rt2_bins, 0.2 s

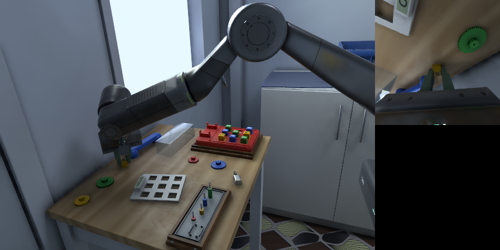R 834 54 24, 27 -29 -92, 73 68 0, 18. Camera 372 647 430, 35 -85 -39, -94 -34 -8

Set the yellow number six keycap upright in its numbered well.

0 128 128 128 128 128 128 227
